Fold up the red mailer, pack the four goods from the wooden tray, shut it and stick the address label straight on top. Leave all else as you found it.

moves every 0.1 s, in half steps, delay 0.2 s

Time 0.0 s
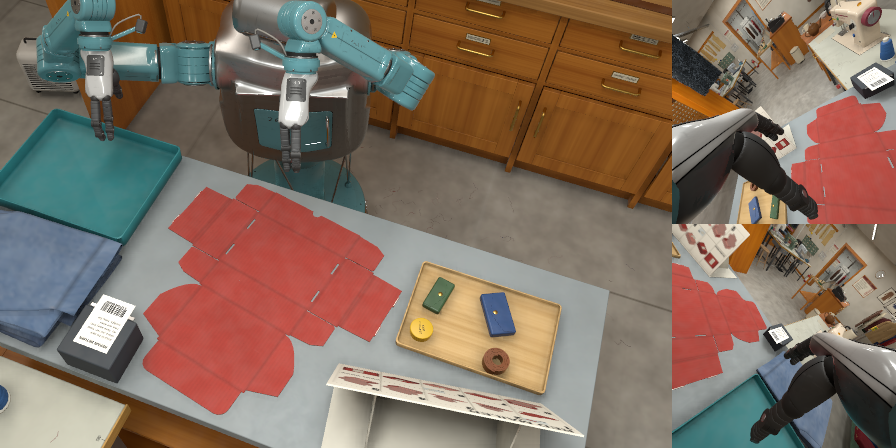C555 R392762495500600500498500400096t515488623i521606624m504606625e351768544 L487741460500600500502500600096t515512623i521394624m504394625e542739500

hold
R500496502 L500496502
R500486502e501488504 L499486504e499488506
R501474504e501474506 L501472504e496476509
R501462504498500500500e502464509 L501460504498500500500e495466513
R499454504e503458503 L499452504e488462516
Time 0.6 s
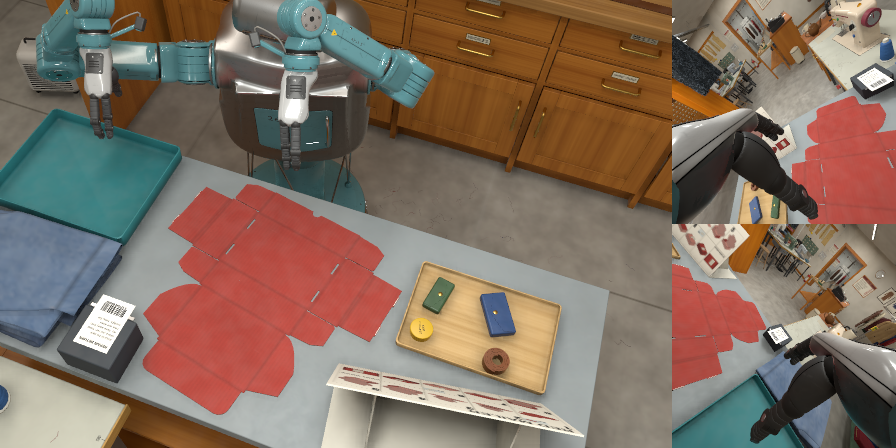C555 R392759496500600500498500400096t515488623i521606624m504606625e352765544 L487738461500600500502500600096t515512623i521394624m504394625e541736501

R500444502e507452497 L500446502e482458516
R500446500e506450499 L500448502e484458517
R500454500e505456503 L500454500e489462514
R500456500e505458505 L500456500e489462514
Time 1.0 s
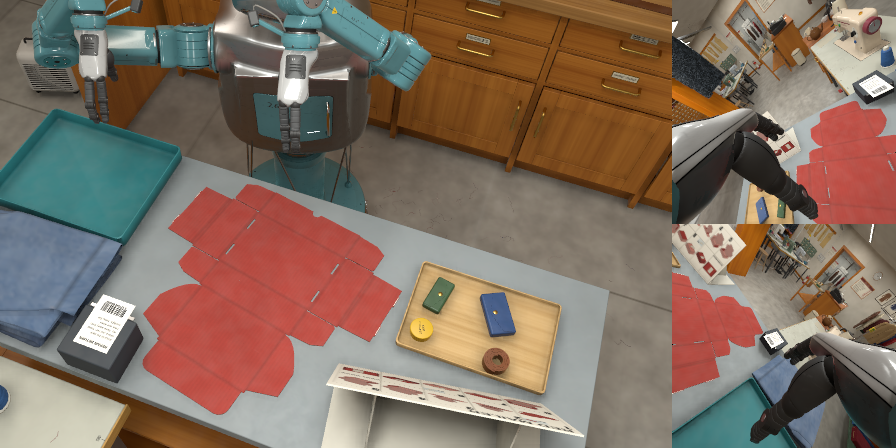C555 R392748497500600499498499400096t515488623i521606624m504606625e353755545 L487726461500600499502501600096t515512623i521394624m504394625e538727505

R500460500e503460505 L500458498e491464512
R500458500e505458505 L500456500e489462514
R500456500e505456505 L498456500e489462514
R500456498e505458503 L498458500e490462514
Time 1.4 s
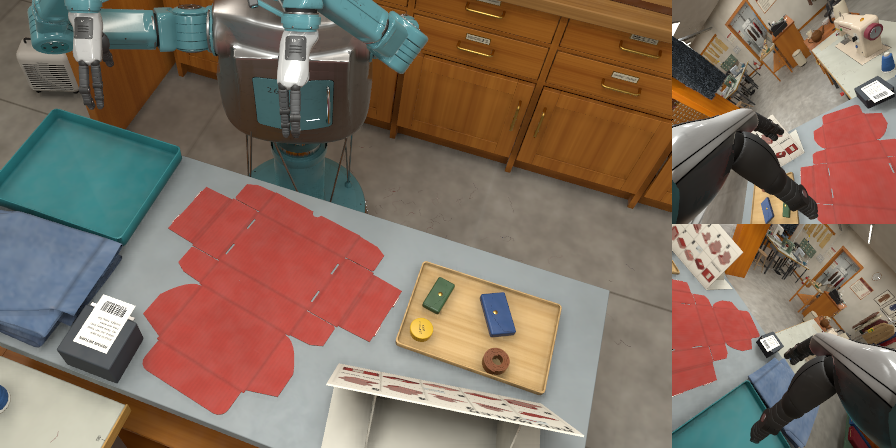C555 R392739497500600499498499400096t515488623i521606624m504606625e354746545 L487717461500600499502501600096t515512623i521394624m504394625e536719508

R500456498e505458503 L500458498e489462514
R500458498e505460503 L500458498e489464514
R500460500e503460503 L500460498e489464512
R500458500e505458503 L500458498e487460513
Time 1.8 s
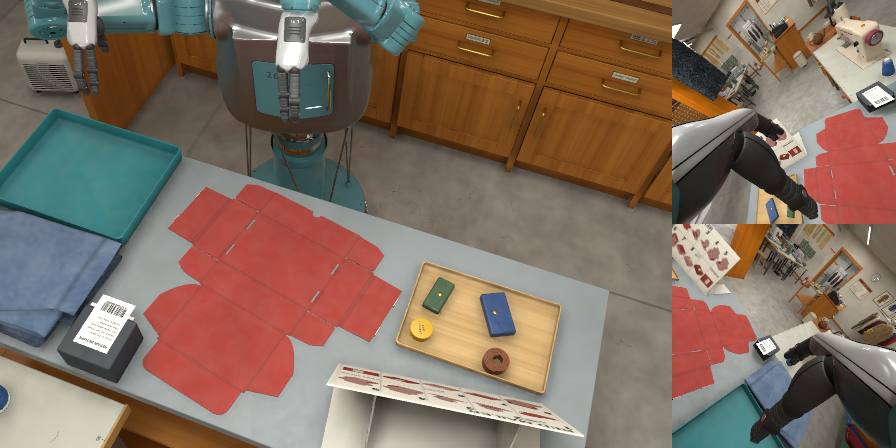C555 R392729496500600499498499400096t515488623i521606624m504606625e355737546 L487708461500600499502501600096t515512623i521394624m504394625e533710511

R500460498e505460503 L500460498e487464513
R501464496e504464501 L499464496e487466511
R499470496e501466506 L499472496500500500500e491472504
R499482498502500500500e498474508 L499482496e494484499
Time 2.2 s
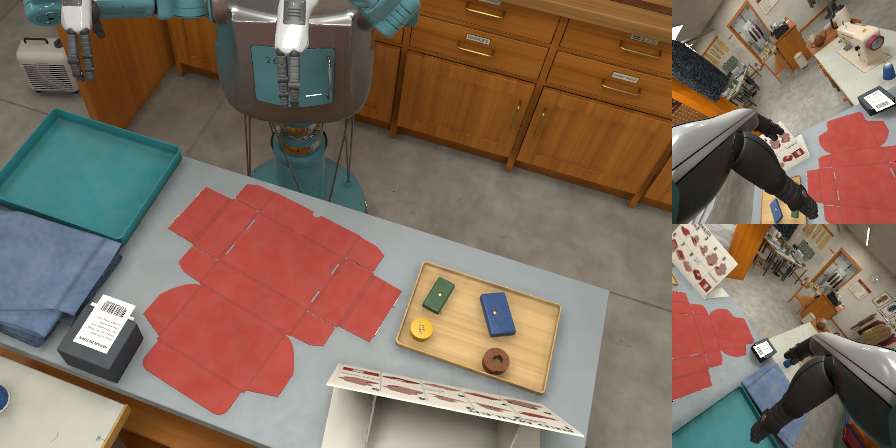C555 R392721496500600499498499400096t515488623i521606624m504606625e356729547 L487699461500600499502501600096t515512623i521394624m504394625e530702514

R500494498 L500494498500500500500e495498495
hold
L500500498
L500498500
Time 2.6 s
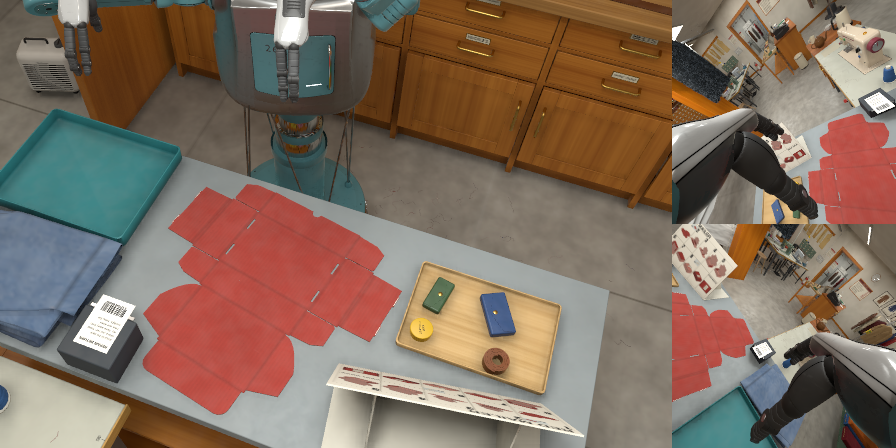C555 R392719495500600501498501400096t515488623i521606624m504606625e356726548 L487697460500600500502500600096t515512623i521394624m504394625e529701513

hold
hold
B500506494
B502517482
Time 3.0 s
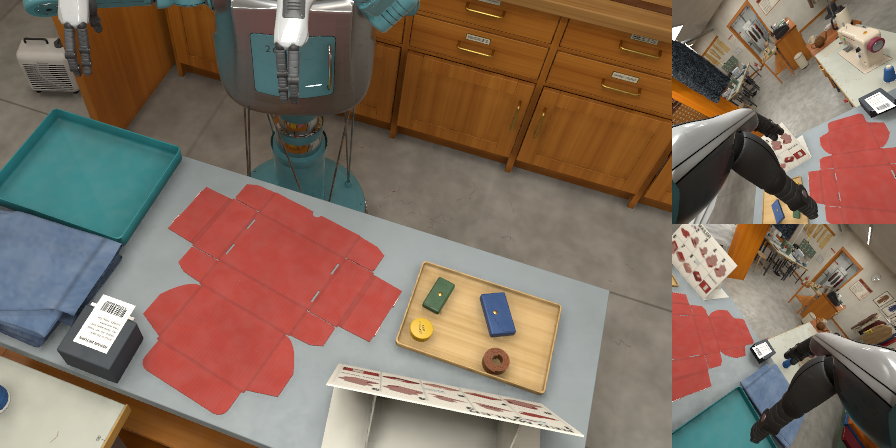C555 R392718496500600500498500400096t515488623i521606624m504606625e356726548 L487697460500600500502500600096t515512623i521394624m504394625e529701513

B503529470
B504539460
B506548451
B508555443
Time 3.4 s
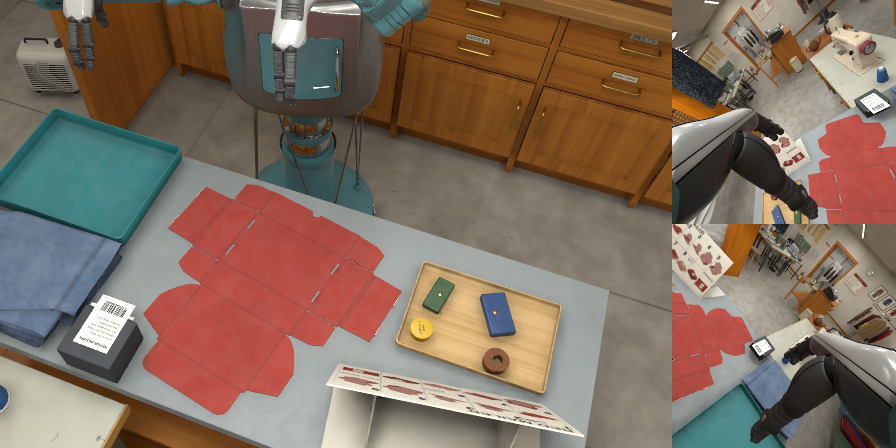C555 R396718502500600500489500401096t515488623i521606624m504606625e364726557 L487697459500600500511500599096t515512623i521394624m504394625e534701508

B508559438
B508562436
B509562436
B509559438
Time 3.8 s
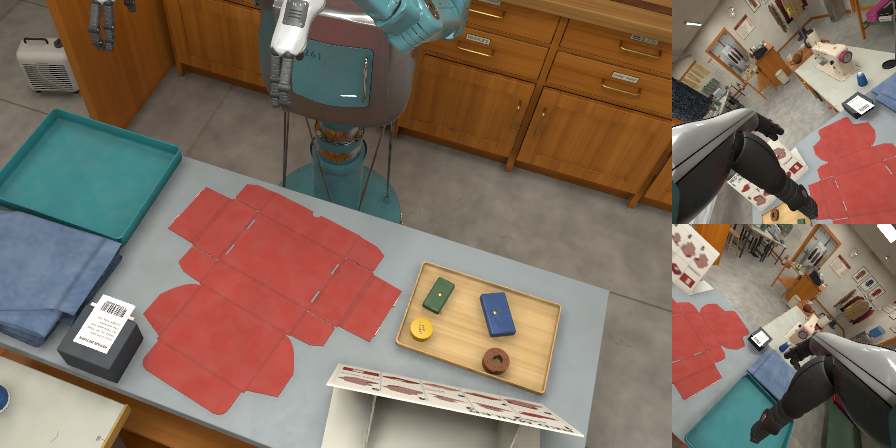C555 R406718515500600500471500404096t515488623i521606624m504606625e385726575 L487697455500600500529500596096t515512623i521394624m504394625e542701495

B508555442
B506549449
B505540458
B503530468
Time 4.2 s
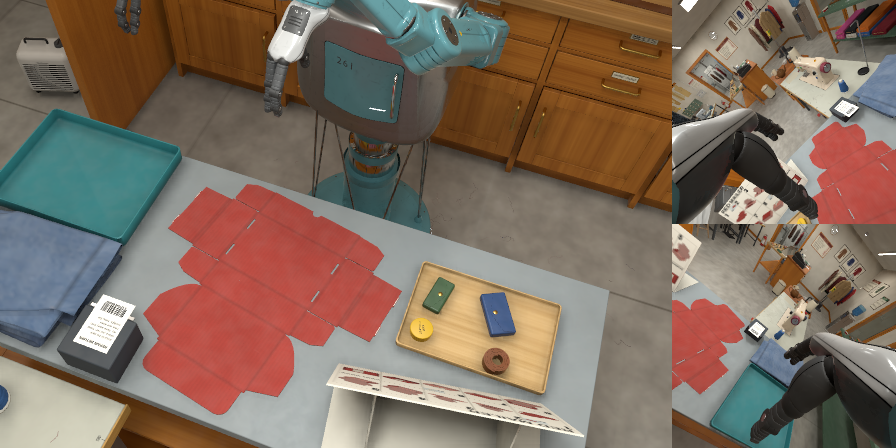C555 R417718525500600500454500411096t515488623i521606624m504606625e407726588 L487697452500600500546500589096t515512623i521394624m504394625e548701481

B502519479
B501508491
hold
hold
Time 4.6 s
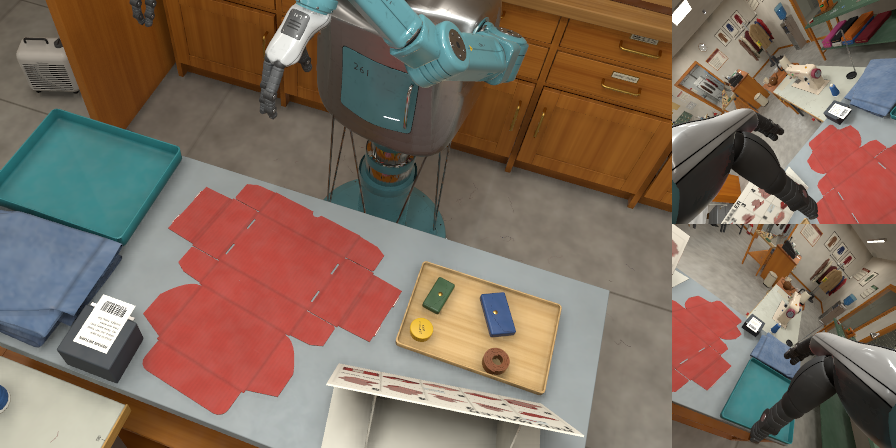C555 R422718529500600500448500415096t515488623i521606624m504606625e417725592 L486697451500600500552500585096t515512623i521394624m504394625e549701476

hold
hold
hold
hold
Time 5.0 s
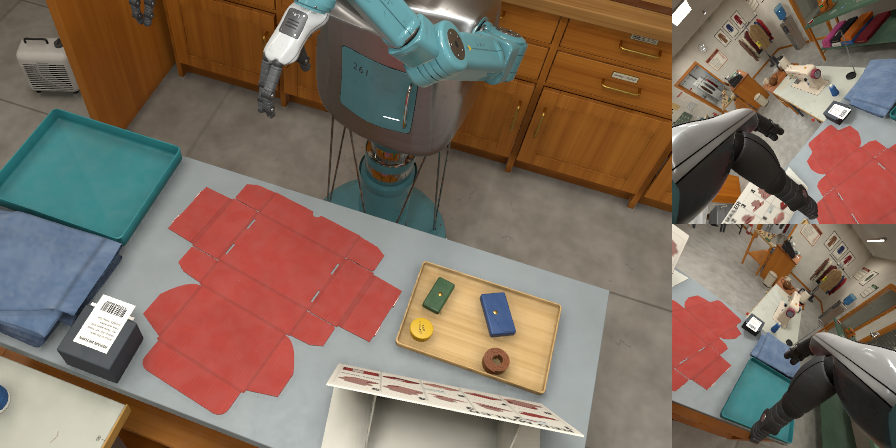C555 R422718529500600500448500415096t515488623i521606624m504606625e416725592 L486697451500600500552500585096t515512623i521394624m504394625e549701476

hold
Lt500503499i500496498m500499499
Lt499510495i500488494m500492496
Lt499517490i500479487m500484490
Lt501520486i500480486m500483488
Lt502515488i500484486m500484487
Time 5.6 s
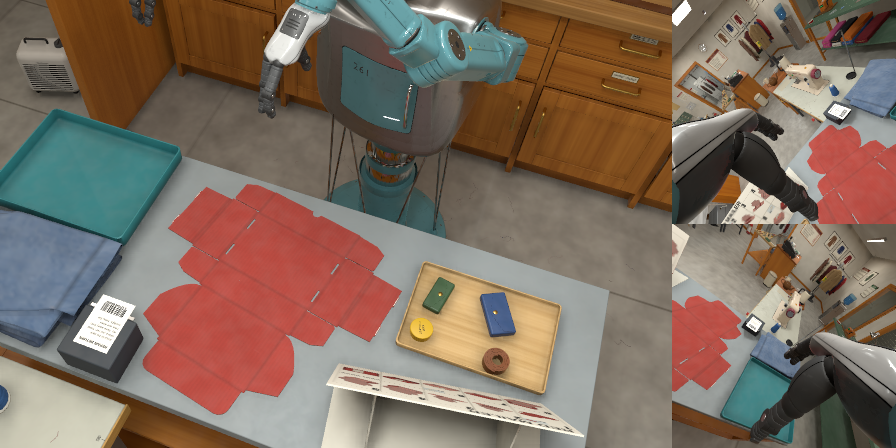C555 R422718529500600500448500415096t515488623i521606624m504606625e416725592 L486697451500600500552500585096t514521619i521387621m504387621e549701476

Lt501509492i500492491m500490492
Lt498504496m500494495
Li500498498
Lt500500499
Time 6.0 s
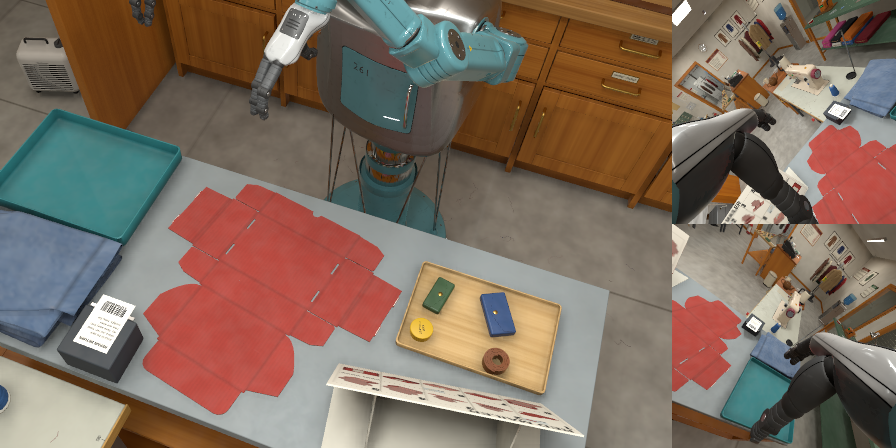C555 R422718529500600500448500415096t515488623i521606624m504606625e416725592 L486697451500600500552500585096t516536607i521371608m504371609e549701476

Rt500497499i500504498m500501499
Rt499490495i500512494m500508496
Rt499483490i500519488m500514491
Rt501480486i500519487m500516489
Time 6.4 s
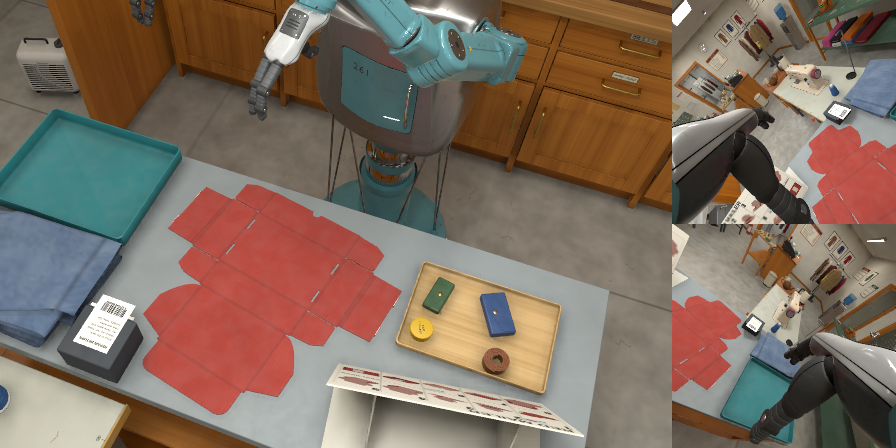C555 R422718529500600500448500415096t515485622i521607624m504608624e416725592 L486697451500600500552500585096t516536606i521370607m504370608e549701476

Rt502485488i500515488m500516488
Rt500491492i500509491m500512490
Rt498496496m500507494
hold
